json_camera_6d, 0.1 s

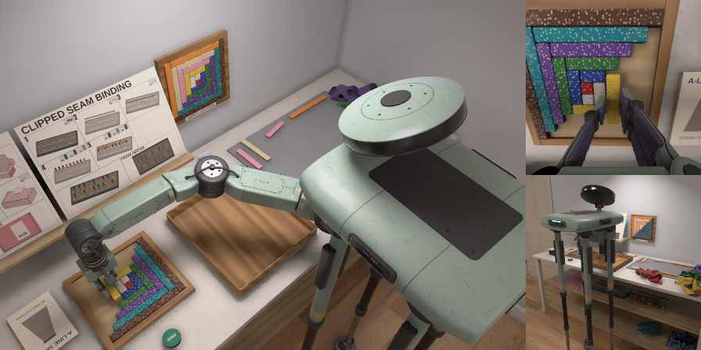R -441 315 1243, -1 67 74, -74 50 -46, 21. Base. Camera 1203, 2 -67 -74
{"arm": {"position": [-0.441, 0.315, 1.243], "rotation": [0.677, 0.554, -0.485, -0.736, 0.498, -0.459], "gripper": 0.021}, "base": [0.000, 0.000, 0.000]}

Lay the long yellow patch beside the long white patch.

{"arm": {"position": [-0.442, 0.316, 1.245], "rotation": [0.679, 0.552, -0.483, -0.733, 0.494, -0.467], "gripper": 0.011}, "base": [0.000, 0.000, 0.000]}
